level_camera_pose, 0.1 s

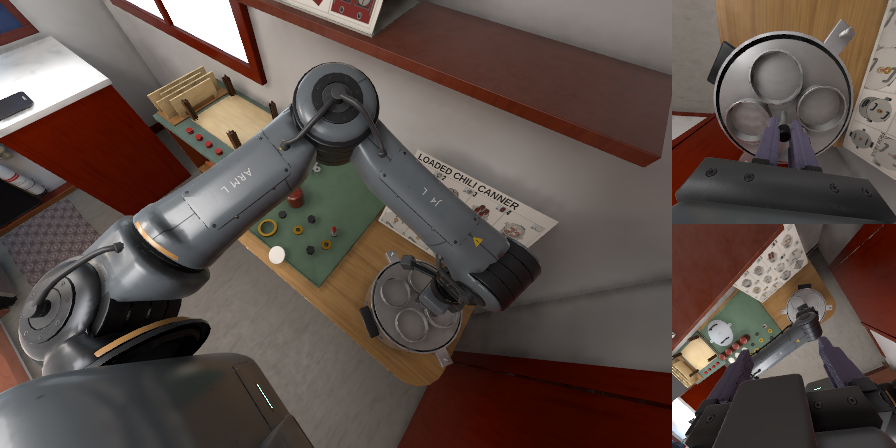R 220 44 126, 5 98 19, 41 16 -90, 94. L 218 575 89, 0 100 0, 71 0 70, 17. Base. Head 47 63. Camera 790, 0 89 46, 100 0 0
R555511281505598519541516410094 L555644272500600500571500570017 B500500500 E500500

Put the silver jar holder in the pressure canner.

L555647272500600500571500570000
